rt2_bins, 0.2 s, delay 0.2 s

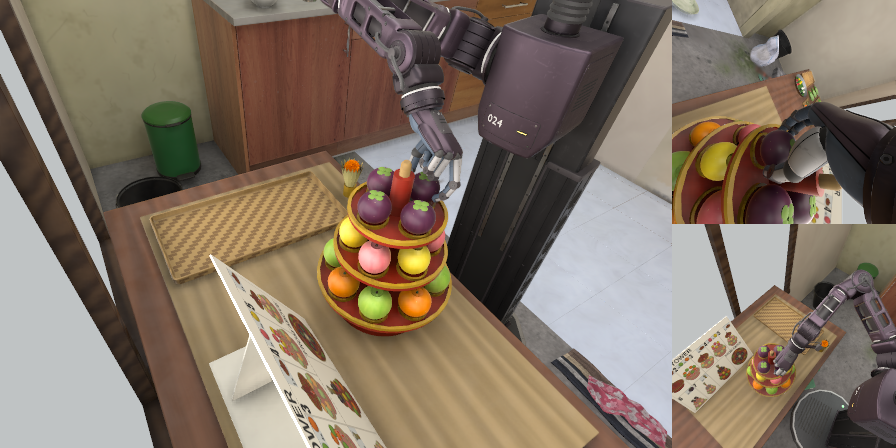R 432 35 267, 34 3 -94, -8 100 0, 44, tips 13 9 105, 20 66 105, 5 66 105, -8 35 49, -18 35 44. Base. Camera 903 325 659, -51 -53 -67, -75 66 6

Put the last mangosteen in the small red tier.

0 127 128 128 128 128 130 163 128 128 128 128 128 128 128 128 128 128 128 128 128 128 128 128 128 128
